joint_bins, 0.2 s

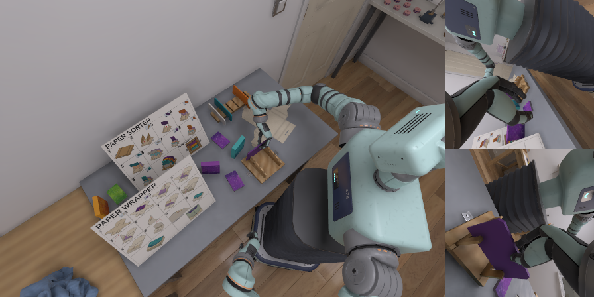R joints 12 55 -14 109 141 -112 -80, 316 -251 132, 21 38 -90, -77 63 9, 0, tips 13 33 104, 21 45 106, 4 46 105. L joints 25 69 -31 122 -91 76 66, 329 183 192, 27 -32 -91, 58 81 -11, 26, tips 13 -20 104, 20 -58 106, 6 -59 105. Torso joints 337. Base. Camera 400 288 1107, 8 -45 -89, -98 -18 1

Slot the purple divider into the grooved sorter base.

128 126 127 126 125 128 126 0 128 128 128 128 128 128 128 128 128 128 128 128 128 128 128 128 83 128 128 128 128 128 128 128 128 128 128 128 128 128
